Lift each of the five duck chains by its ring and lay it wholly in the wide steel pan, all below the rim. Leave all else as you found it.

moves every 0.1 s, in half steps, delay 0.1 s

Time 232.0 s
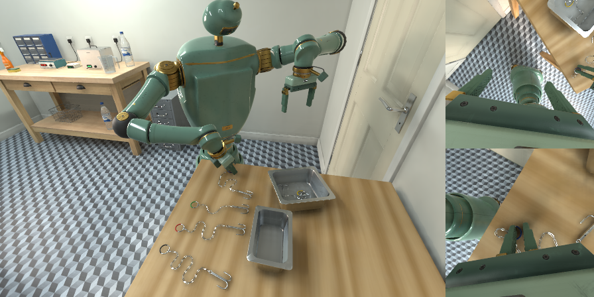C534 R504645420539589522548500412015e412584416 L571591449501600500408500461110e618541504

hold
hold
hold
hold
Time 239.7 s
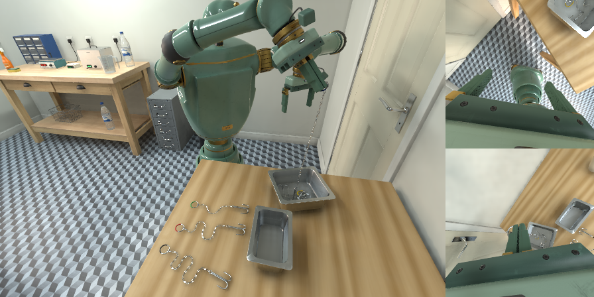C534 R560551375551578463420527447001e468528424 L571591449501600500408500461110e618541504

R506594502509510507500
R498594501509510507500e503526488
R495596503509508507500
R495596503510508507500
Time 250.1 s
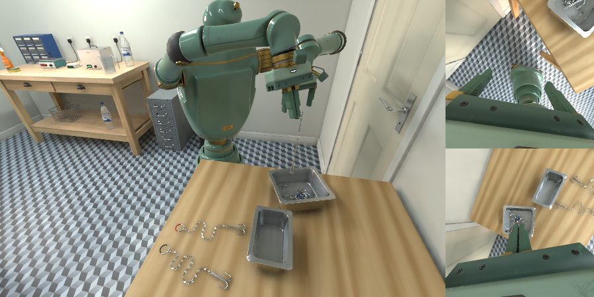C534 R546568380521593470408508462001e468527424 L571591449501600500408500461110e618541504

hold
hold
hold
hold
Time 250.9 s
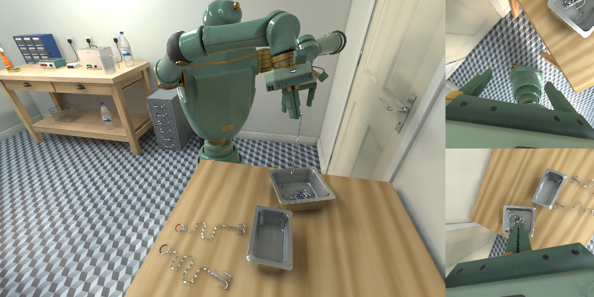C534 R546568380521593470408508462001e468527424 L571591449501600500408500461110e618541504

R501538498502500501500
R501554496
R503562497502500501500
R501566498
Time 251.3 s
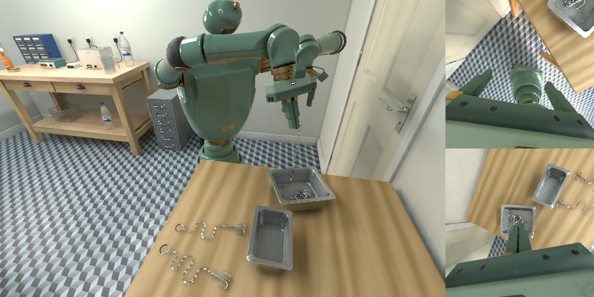C534 R546577380520593471408508462001e468530422 L571591449501600500408500461110e618541504

R502564501502498501500
R512552501
R524542503502500501500
R536538506501500502500
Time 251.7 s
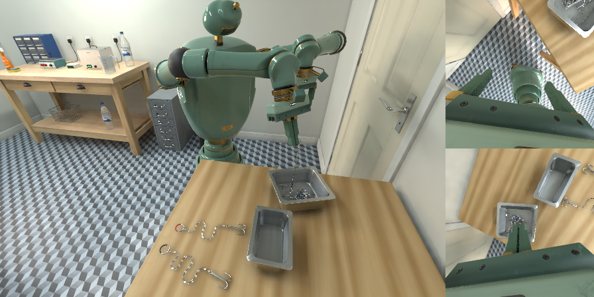C534 R549591380520594472408508462001e470539420 L571591449501600500408500461110e618541504

R546538507
R550544506502500501500
R548556505
R536572504502500501500
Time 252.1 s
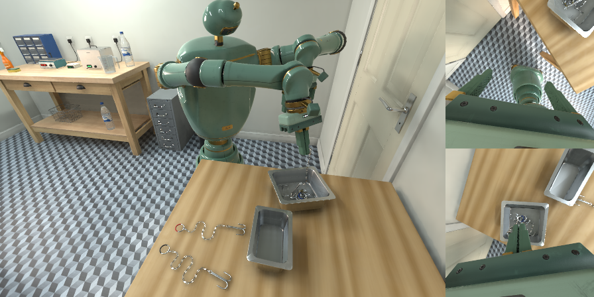C534 R559602381518595474408507462001e483548425 L571591449501600500408500461110e618541504

R522586502e534552518
R509594498500498500500e514548508
R497594497500498500500
R492596498502500501500
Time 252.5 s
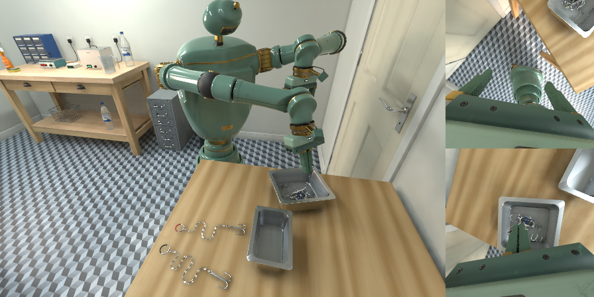C534 R562622381518595476408507461001e488560427 L571591449501600500408500461110e618541504

R492592498
R496574501
R496552501500500500514
R498526499
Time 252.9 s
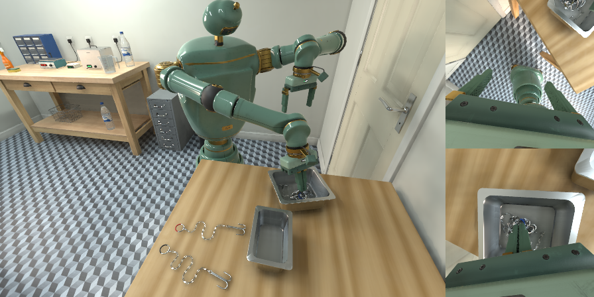C534 R561639381517596477408507462001e490570429 L571591449501600500408500461110e618541504

hold
hold
hold
hold
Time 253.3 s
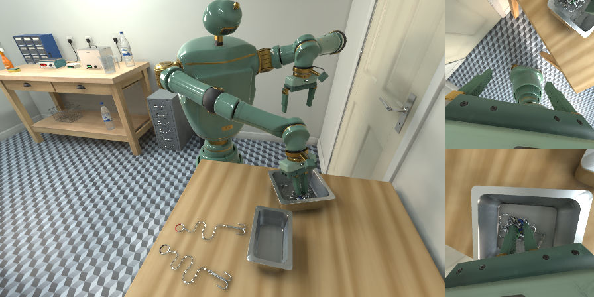C534 R561640381517596477408507462015e490571430 L571591449501600500408500461110e618541504

R496480501
R492460500500500500531
R482434497
R469418493502498501500e456432465
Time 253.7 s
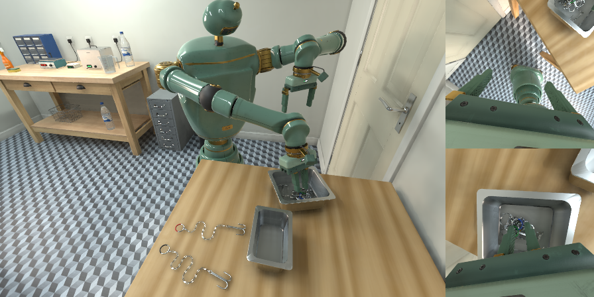C534 R559632381517596476408507462046e486565425 L571591449501600500408500461110e618541504

R444426486503496503500
R418448481505494505500
R403474477507494506500
R397492474507492506500
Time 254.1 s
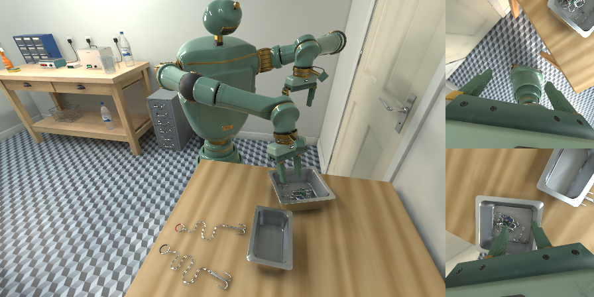C534 R543620376516596479409506458046e469553416 L571591449501600500408500461110e618541504

R397502474506492508500
R395502473506492508500e422488476
R395502473506494508500
R395502475507494506500
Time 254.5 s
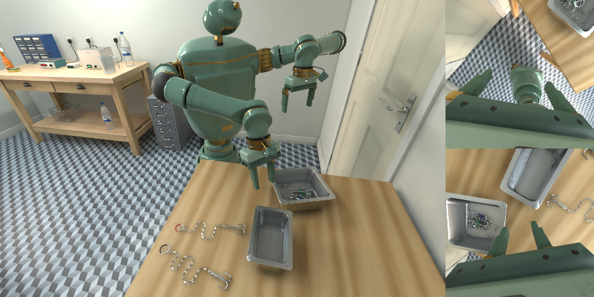C534 R521620371512598483412503453046e450551411 L571591449500600500408500461110e618541504

R395502475507492506500
R395502473507492506500
R395504473506492508500
R397506474506492508500
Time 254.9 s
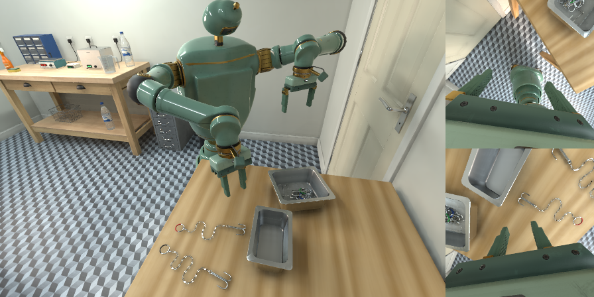C534 R498621365509599488415502448046e433552409 L571591449501600500408500461110e618541504

R399510474505492505500e436508505
R399518474505494505500e442510507
R401530475507494506500e450514509
R407540476507492506500
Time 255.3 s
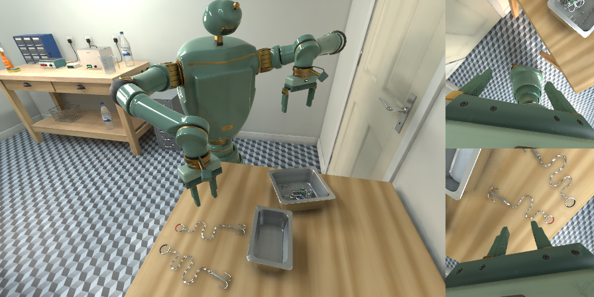C534 R477625359506600493418501443046e420554411 L571591449501600500408500461110e618541504

R415548478505492505500
R424550481503494505500
R444542486503496505500
R467526491
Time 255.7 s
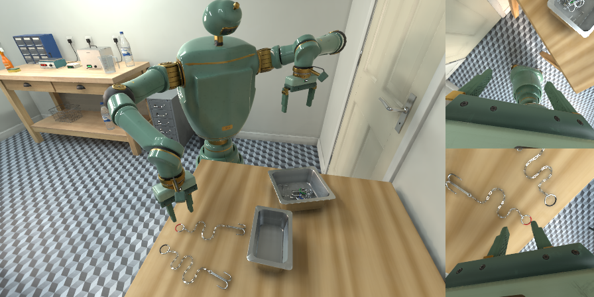C534 R460635355503600496421500439046e415561412 L570591449501600500408500461110e618541504

R485512496
R496502499500500500500
hold
hold
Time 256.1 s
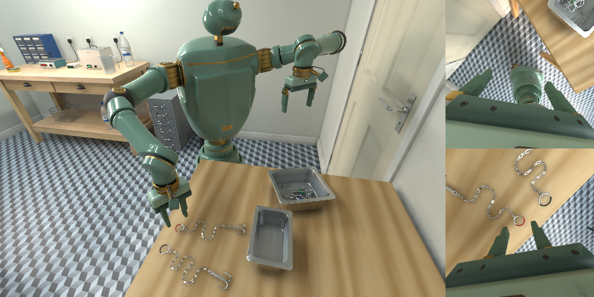C534 R459637355503600497421500439046e414562412 L571591449501600500408500461110e618541504

R499498502
hold
R500506500
R502520501
R502532501
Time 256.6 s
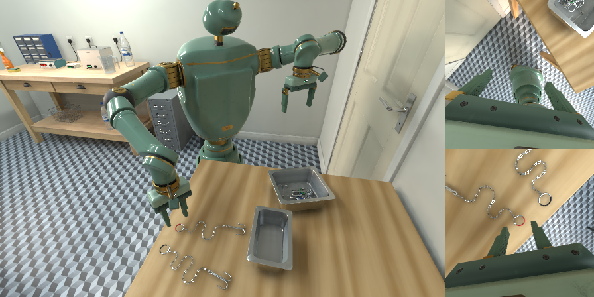C534 R459638355503600497421500439046e415563412 L571591449501600500408500461110e618541504

R502536501
R502532501
R499524502
R499514502
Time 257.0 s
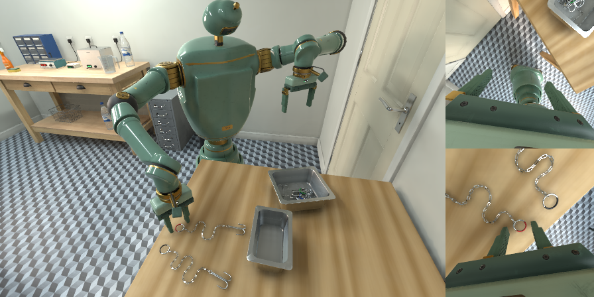C534 R459646355502600497421500439046e416567411 L571591449501600500408500461110e618541504

hold
hold
R500498500500500500476
hold
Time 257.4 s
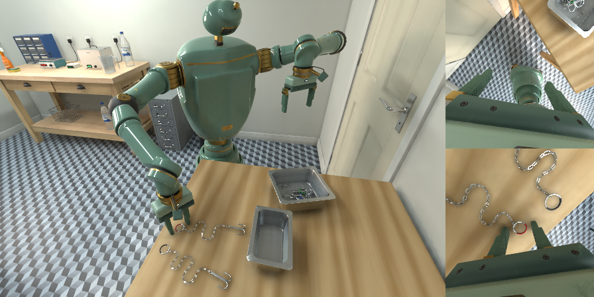C534 R459647355502600497421500439046e417567411 L571591449501600500408500461110e618541504

hold
hold
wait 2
R499484502500500500490
R504466501
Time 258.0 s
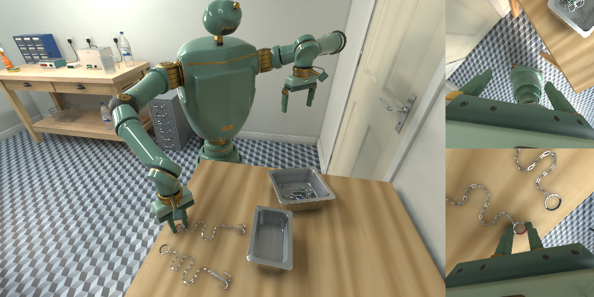C534 R459647355502600497421500439028e416566411 L571591449501600500408500461110e618541504

R518442501499498498500
R535426501495498495500e502460499
R550416499493500494500
R558416500494500492500
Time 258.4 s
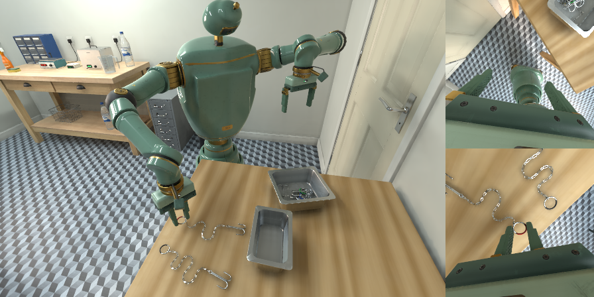C534 R464633355505600494421500439028e417559411 L571591449501600500408500461110e618541504

R563416499493498490500
R561416498493498490500
R561414498492498492500
R561414498492500492500
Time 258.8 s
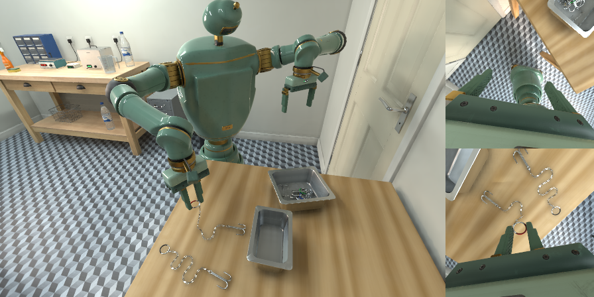C534 R478615354512599489422502438028e421551411 L570591449501600500408500461110e618541504

R561414498492500492500
R556414499493498490500e530458504
R550410499493498490500
R544404500492498492500
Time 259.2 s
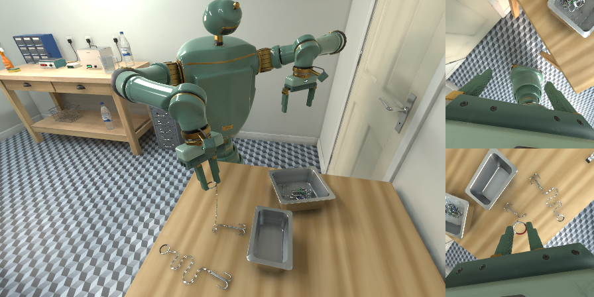C534 R491596353519597483423504437028e428543412 L571591449501600500408500461110e618541504

R537402500490498491500
R531402500491500489500
R522400502493500490500
R516398502492498492500
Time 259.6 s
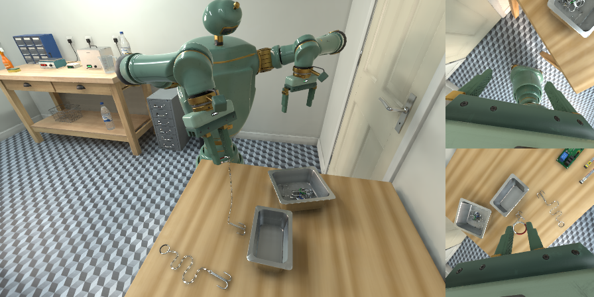C534 R499575352526594477423505436028e432535414 L571591449501600500408500461110e618541504

R510398501492498492500
R508402502492500492500
R522416517492500492500e517460519
R543434533493498494500
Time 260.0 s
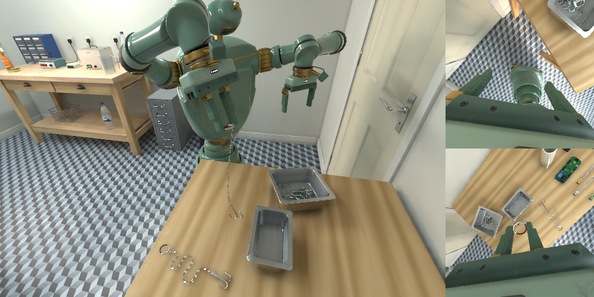C534 R501553353532591472424507435028e436527417 L571591449501600500408500461110e618541504

R562454546495498495500
R574472556
R581486560499498498500
R586496563499498498500
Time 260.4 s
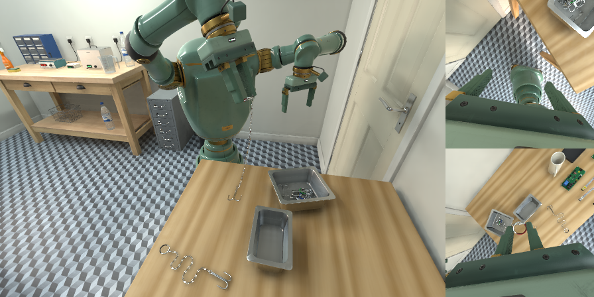C534 R516545363535589470425507434028e444522421 L571591449501600500408500461110e618541504

R586500563e545482519
R584500563
R583498560499498498500
R578500557
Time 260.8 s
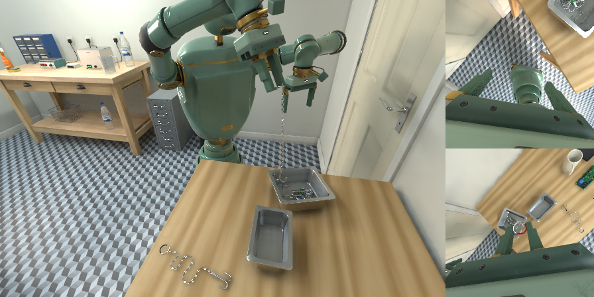C534 R535545376536588469426507434028e455519425 L571591449501600500408500461110e618541504

R565500549
R551498539499500498500
R529498523
hold
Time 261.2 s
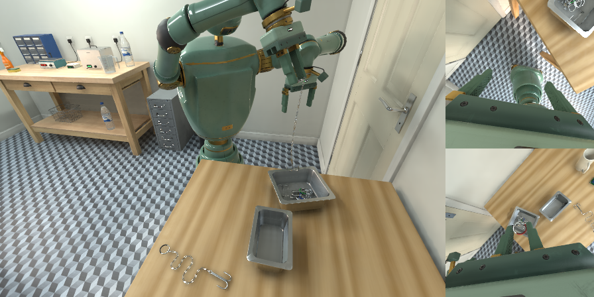C534 R548545386537588469426508433028e463518428 L571591449501600500408500461110e618541504

R499498502
hold
hold
hold
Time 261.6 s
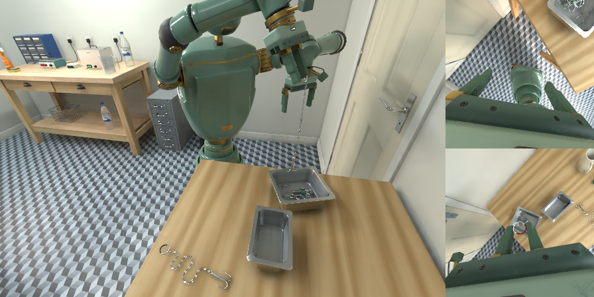C534 R549545386537587469426508433028e464518428 L571591449501600500408500461110e618541504

hold
hold
hold
hold
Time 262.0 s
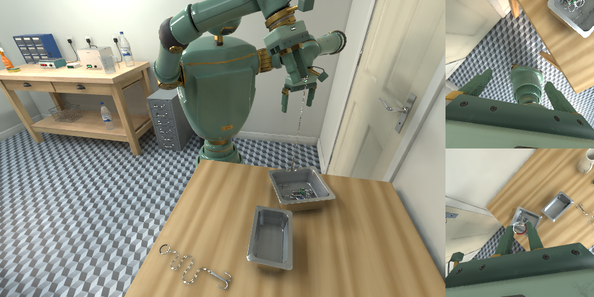C534 R549545386537587469426508433028e464518428 L571591449501600500408500461110e618541504

hold
hold
hold
hold
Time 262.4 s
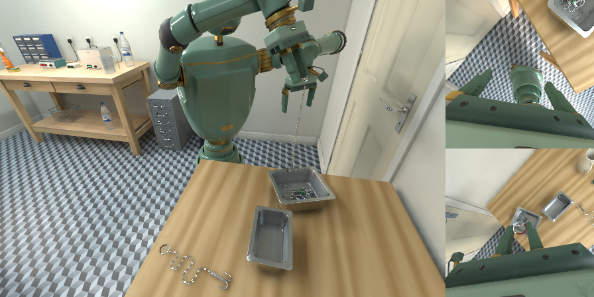C534 R549545386537587469426508433028e463518428 L571591449501600500408500461110e618541504

hold
hold
hold
hold
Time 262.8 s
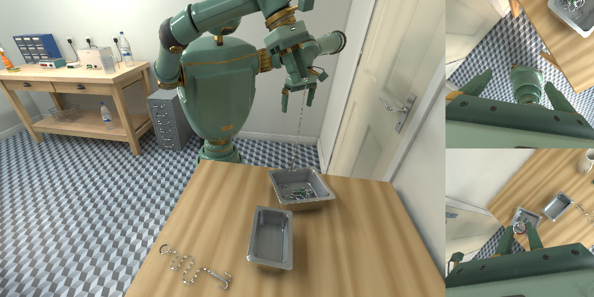C534 R549545386537587469426508433028e463518428 L571591449501600500408500461110e618541504

hold
hold
hold
hold
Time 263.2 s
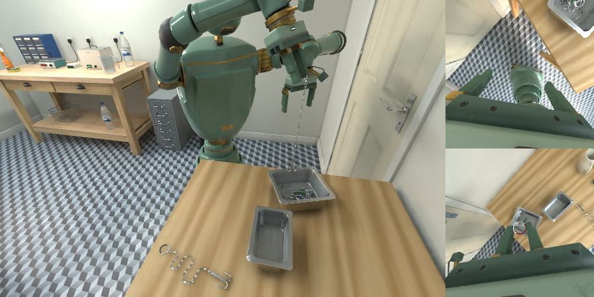C534 R549545386537587469426508433028e463518428 L571591449501600500408500461110e618541504

hold
hold
hold
hold
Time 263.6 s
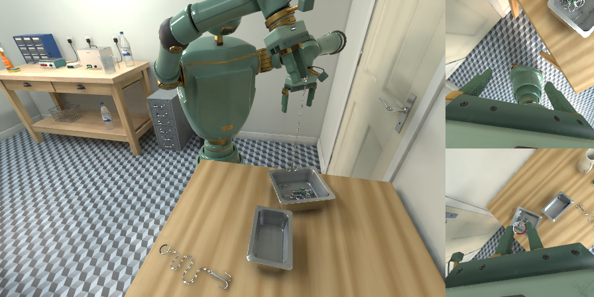C534 R549545386537587469426508433028e463518428 L571591449501600500408500461110e618541504

R498526499502500501500
R499556498
R499578496503498503500e485522479
R502584499505498504500
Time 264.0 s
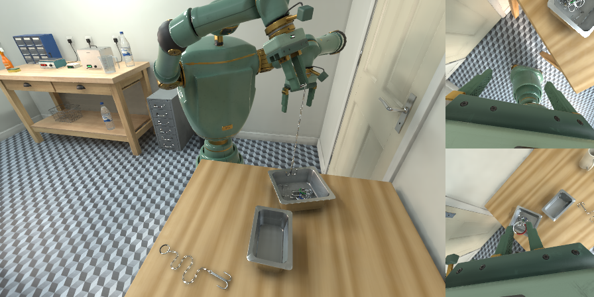C534 R549553386537588470426508433028e461521425 L571591449501600500408500461110e618541504

R512568501503500503500
R522548504503500505500
R536538506503498505500
R546538507503498503500
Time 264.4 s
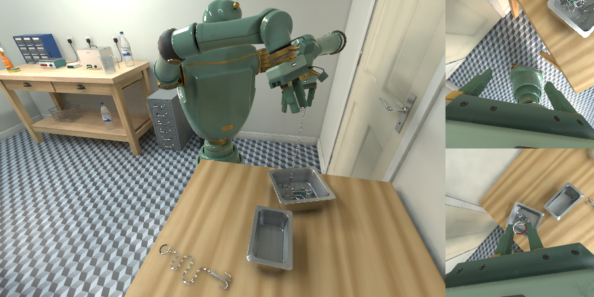C534 R552567386534590473426508433028e467527424 L571591449501600500408500461110e618541504

R550544506503500503500
R546554505503500503500
R536572504503500503500
R522586502501500502500
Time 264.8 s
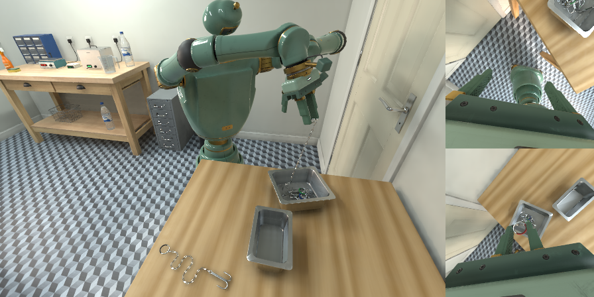C534 R562578387531592477427508432028e479536426 L571591449501600500408500461110e618541504

R509596498501498502500e511544489
R500602500503498503500e503540488
R494604498503500503500
R494604498503500503500
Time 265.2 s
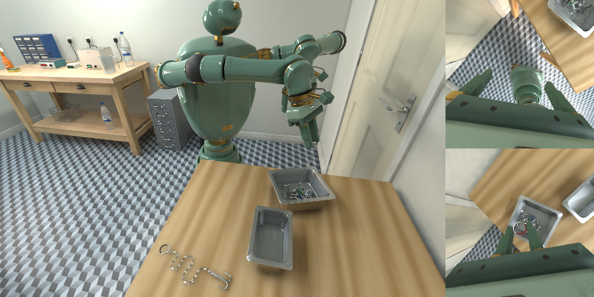C534 R564597387529593479427507432028e480543424 L571591449501600500408500461110e618541504

R494606498503498505500
R496604501503498505500
R496604501503500503500
R496598499503500503500
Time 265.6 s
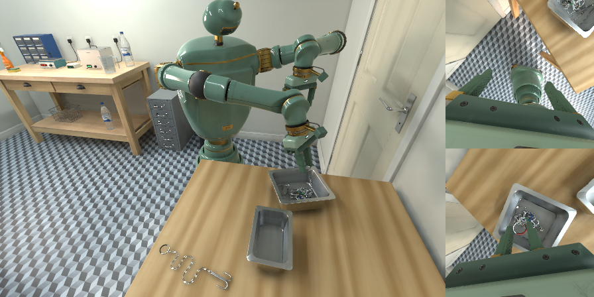C534 R563624387526595482427507432028e482560423 L571591449501600500408500461110e618541504

R496578499
R498550499500500500510
R498524501500500500500e507508504
Re504498501
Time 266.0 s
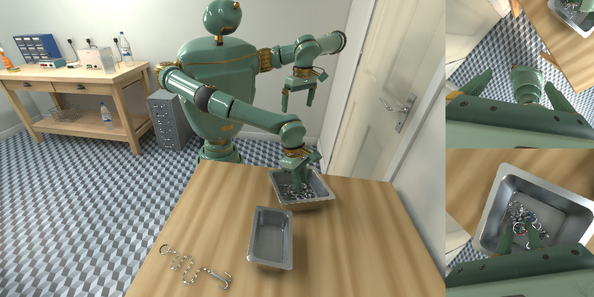C534 R562639387525595484427507432038e485568425 L571591449501600500408500461110e618541504

hold
hold
hold
hold
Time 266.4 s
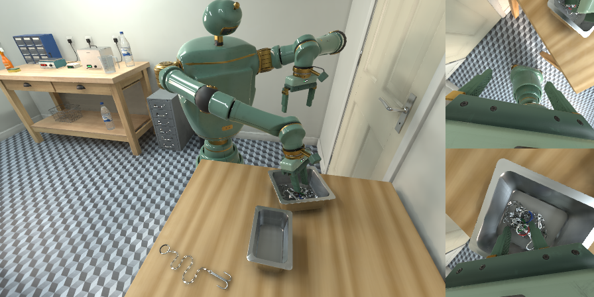C534 R562639387525595483427507432038e485568425 L571591449501600500408500461110e618541504

hold
R496480499
R493458496500500500477
R481430493
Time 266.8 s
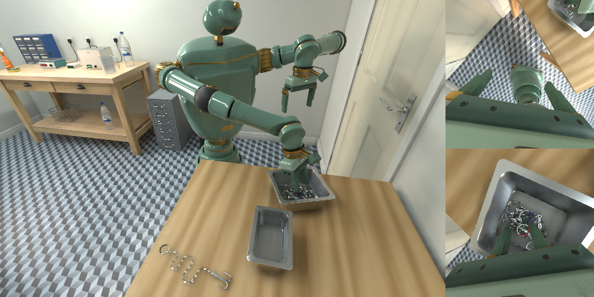C534 R562636386525595483427507432033e483565423 L571591449501600500408500461110e618541504

R464416486
R439428473498498499500e433440463
R416454460e416454460
R403480454498496499500e402470463
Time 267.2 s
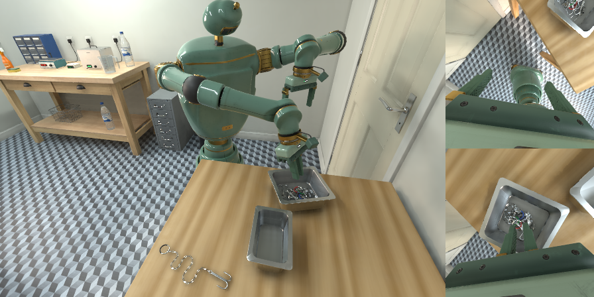C534 R555622383526595482428507431015e474555418 L571591449500600500408500461110e618541504

R399494453496496499500
R396500455496496499500
R398500455496498499500
R399500453496498499500
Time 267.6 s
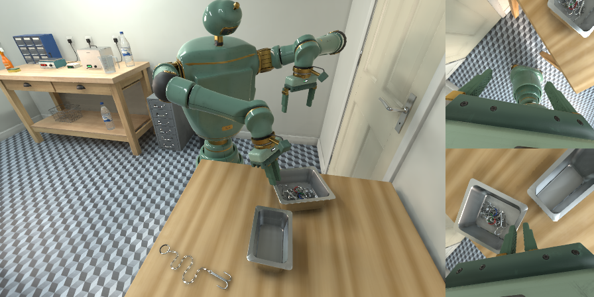C534 R530620372528594480430506429015e448551410 L571591449500600500408500461110e618541504

R399500453496496499500
R399502453498496499500e419504498
R399502453496496499500
R401500454
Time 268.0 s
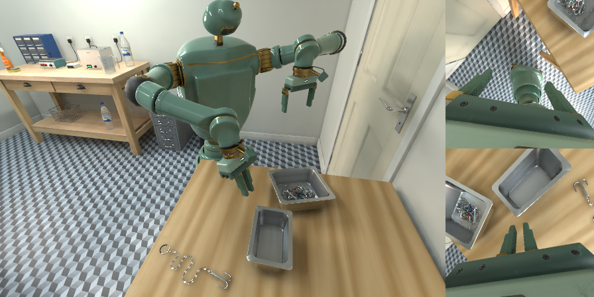C534 R511620363529593478431505428015e433552409 L571591449501600500408500461110e618541504

R401500454496498499500
R401500454497498497500
R401502454497496497500
R401508454494496498500e446514516
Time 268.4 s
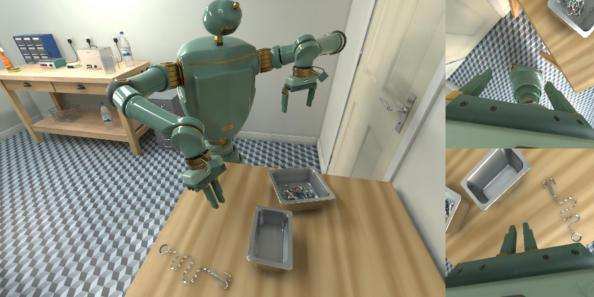C534 R486620351532592476433504426015e414557412 L571591449501600500408500461110e618541504

R401518454494498498500
R405528455496498499500
R408538456496498499500
R416546460494498498500
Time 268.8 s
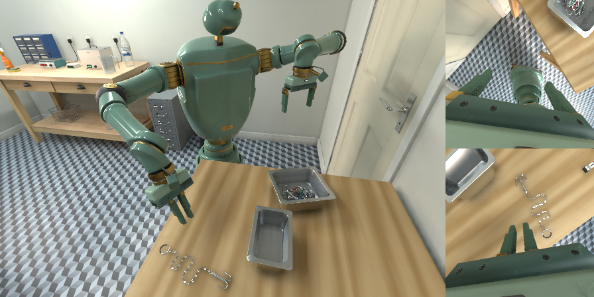C534 R465625341533591474435502424015e406562415 L571591449501600500408500461110e618541504

R427550465494498498500
R447542475496498499500
R467528485
R485512494
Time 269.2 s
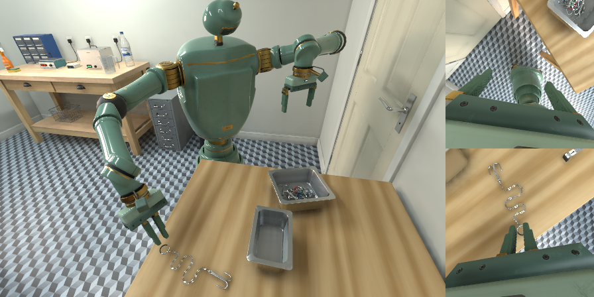C534 R451635335535589472436501423015e405569415 L570591449501600500408500461110e618541504

hold
hold
hold
R500514500
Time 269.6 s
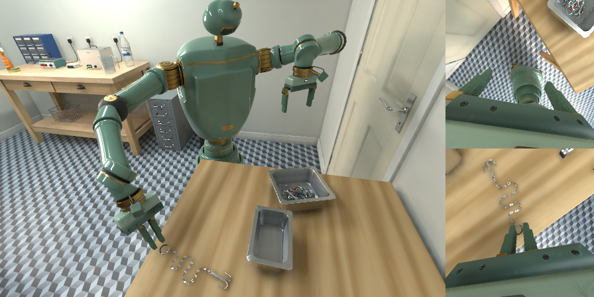C534 R450636334535589472436500423015e405569416 L571591449501600500408500461110e618541504

R502528499
R502534499e514512495
R500534500
R499528502
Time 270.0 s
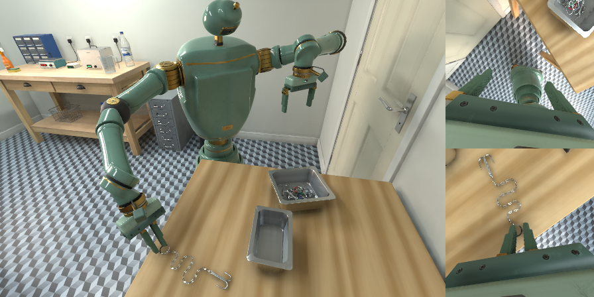C534 R450641334535589472436500423015e407571415 L571591449501600500408500461110e618541504

R499520502
R500508500
R500502500
hold
